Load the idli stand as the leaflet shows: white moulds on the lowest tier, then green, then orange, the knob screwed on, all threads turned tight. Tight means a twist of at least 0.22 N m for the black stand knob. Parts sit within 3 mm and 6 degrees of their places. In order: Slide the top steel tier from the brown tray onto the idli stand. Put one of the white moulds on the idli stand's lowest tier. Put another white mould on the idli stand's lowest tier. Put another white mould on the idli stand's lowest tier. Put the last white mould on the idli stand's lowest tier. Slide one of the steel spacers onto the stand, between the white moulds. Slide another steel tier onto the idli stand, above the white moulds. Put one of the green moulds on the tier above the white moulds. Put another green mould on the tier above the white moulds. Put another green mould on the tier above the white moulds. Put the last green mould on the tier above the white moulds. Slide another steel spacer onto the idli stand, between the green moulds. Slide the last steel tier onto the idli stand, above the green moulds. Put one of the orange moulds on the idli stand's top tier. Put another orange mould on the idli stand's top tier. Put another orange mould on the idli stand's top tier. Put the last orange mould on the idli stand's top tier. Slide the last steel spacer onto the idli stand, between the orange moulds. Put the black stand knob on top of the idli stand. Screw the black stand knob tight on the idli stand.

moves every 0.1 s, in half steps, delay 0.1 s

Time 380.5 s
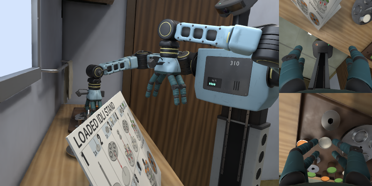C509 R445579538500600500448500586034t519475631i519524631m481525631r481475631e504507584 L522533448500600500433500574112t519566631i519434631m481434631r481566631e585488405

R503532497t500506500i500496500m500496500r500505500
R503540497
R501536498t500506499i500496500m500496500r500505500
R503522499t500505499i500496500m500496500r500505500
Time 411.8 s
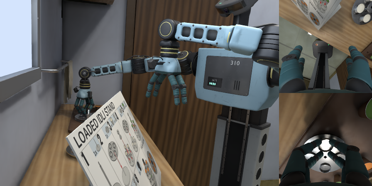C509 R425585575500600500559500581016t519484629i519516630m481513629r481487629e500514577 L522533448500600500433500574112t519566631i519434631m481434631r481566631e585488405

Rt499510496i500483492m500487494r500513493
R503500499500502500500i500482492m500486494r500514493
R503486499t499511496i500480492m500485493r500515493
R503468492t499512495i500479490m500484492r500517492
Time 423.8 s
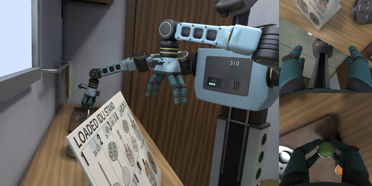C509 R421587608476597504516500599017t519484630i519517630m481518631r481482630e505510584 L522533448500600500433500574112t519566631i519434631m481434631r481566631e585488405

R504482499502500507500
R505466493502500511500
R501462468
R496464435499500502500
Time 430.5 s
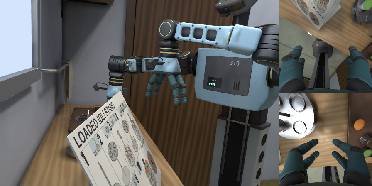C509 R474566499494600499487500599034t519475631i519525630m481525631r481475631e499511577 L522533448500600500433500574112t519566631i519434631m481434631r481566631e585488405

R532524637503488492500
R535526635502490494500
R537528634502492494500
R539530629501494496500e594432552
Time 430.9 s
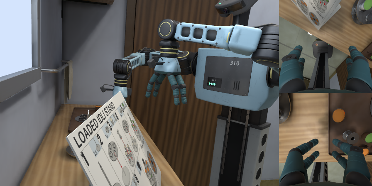C509 R478570520497600499480500598034t519475631i519525630m481525631r481475631e510500589 L522533448500600500433500574112t519566631i519434631m481434631r481566631e585488405

R539532618501496496500e587446542
R532534588
R522532557501498498500
R513520528
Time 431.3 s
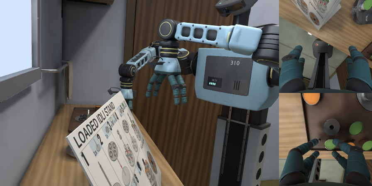C509 R485577542499600499477500597034t519475631i519525630m481525631r481475631e527489598 L522533448500600500433500574112t519566631i519434631m481434631r481566631e585488405

hold
R503500503
hold
hold
hold
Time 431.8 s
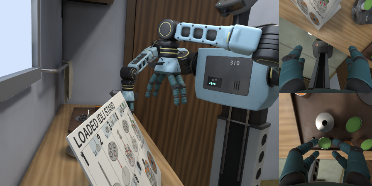C509 R486579545500600500476500597034t519475631i519525630m481525631r481475631e528488598 L522533448500600500433500574112t519566631i519434631m481434631r481566631e585488405

R503516497
R503532497t500505500i500495500m500496500r500504500
R503540497t500509500i500491500
R503536499t500504500i500496500m500496500r500504500
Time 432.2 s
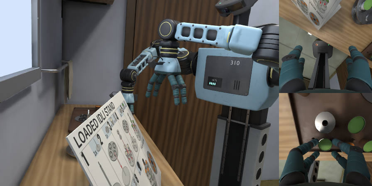C509 R486582544500600500476500597029t519478631i519523630m481523631r481477631e527489598 L522533448500600500433500574112t519566631i519434631m481434631r481566631e585488405

R503522499t500504500i500496500m500496500r500504500
Rt499500500i500499500m500499500r500501500
Rt500504499i500494498m500494498r500506498
Rt500508497i500488496m500488496r500512496
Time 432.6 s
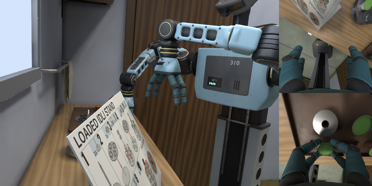C509 R486586544500600500476500597021t519482631i519519630m481520631r481480631e524490597 L522533448500600500433500574112t519566631i519434631m481434631r481566631e585488405

Rt500510497i500485495m500485495r500515495
hold
Rm500488496
R503494499
R503474499
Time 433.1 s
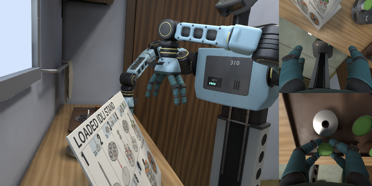C509 R486586544500600500476500597016t519484630i519516630m481518630r481482630e524490597 L522533448500600500433500574112t519566631i519434631m481434631r481566631e585488405

R503450492
R501434468
R494430440
R471438413
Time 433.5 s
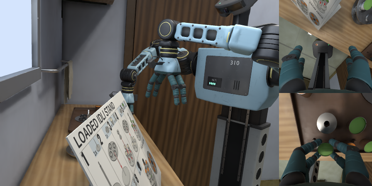C509 R486579543500600500476500597016t519484630i519516630m481518630r481482630e526489598 L522533448500600500433500574112t519566631i519434631m481434631r481566631e585488405

R446448400
R424456397
R413460399
R408464401500498500500
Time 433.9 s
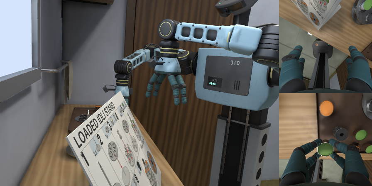C509 R475569525500600500476500597016t519484630i519516630m481518630r481482630e510501589 L522533448500600500433500574112t519566631i519434631m481434631r481566631e585488405

R405466403
R406470401
R408472400e431552382
R412476395
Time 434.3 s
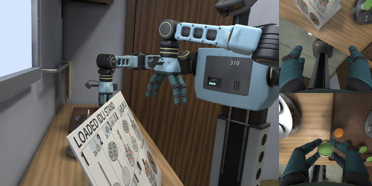C509 R458563507502600500475500597016t519484630i519516630m481518630r481482630e495513571 L522533448500600500433500574112t519566631i519434631m481434631r481566631e585488405

R419480388
R430486380
R446494372
R466504367500498506500
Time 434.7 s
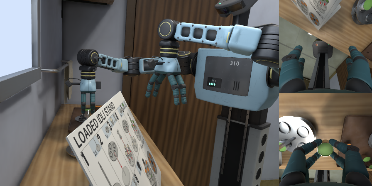C509 R445560491502600500475501597016t519484630i519516630m481518630r481482630e489516552 L522533448500600500433500574112t519566631i519434631m481434631r481566631e585488405

R486514366
R509524372
R526530384
R531532411499498504500
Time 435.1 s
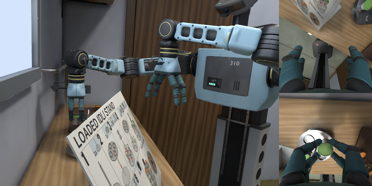C509 R442563465501600500475500597016t519484630i519516630m481518630r481482630e489516523 L522533448500600500433500574112t519566631i519434631m481434631r481566631e585488405

R527530442
R518520473
R510508489
hold
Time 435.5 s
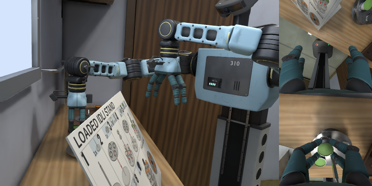C509 R446568455501600500474500597016t519484630i519516630m481518630r481482630e490517517 L522533448500600500433500574112t519566631i519434631m481434631r481566631e585488405

hold
hold
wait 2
R501504503
R501512504
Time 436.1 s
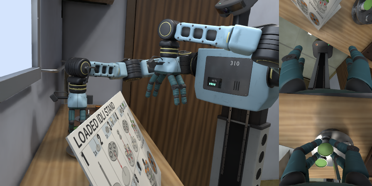C509 R446568454500600500474500597016t519484630i519516630m481518630r481482630e490517517 L522533448500600500433500574112t519566631i519434631m481434631r481566631e585488405

R501518503
R502518501t500505498i500491497m500491497r500509497
R504512501t500502499i500497499m500497499r500503499
Rt500499500i500501500m500501500r500499500
